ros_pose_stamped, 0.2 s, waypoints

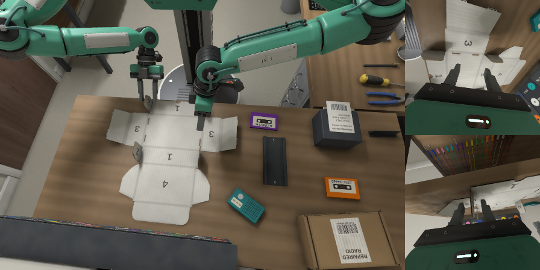R 425 -106 42, 73 -1 -69, 1 100 0, 40. L 533 110 107, 26 -13 -96, 96 1 26, 58. Base. Camera 857 179 752, -38 -9 -92, -10 99 -5
right_pose: {position: {x: 0.4247, y: -0.1058, z: 0.0424}, orientation: {x: 0.003, y: 0.918, z: -0.003, w: 0.396}}
right_gripper: {position: 0.0400}
left_pose: {position: {x: 0.5326, y: 0.1096, z: 0.1075}, orientation: {x: 0.702, y: 0.697, z: 0.047, w: 0.142}}
left_gripper: {position: 0.0579}
base: {forward: 0.0000, left: 0.0000, turn_left: 0.000}

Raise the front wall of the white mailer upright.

right_pose: {position: {x: 0.4252, y: -0.1057, z: 0.0417}, orientation: {x: 0.003, y: 0.918, z: -0.003, w: 0.396}}
right_gripper: {position: 0.0000}
left_pose: {position: {x: 0.5327, y: 0.1096, z: 0.1074}, orientation: {x: 0.702, y: 0.697, z: 0.047, w: 0.142}}
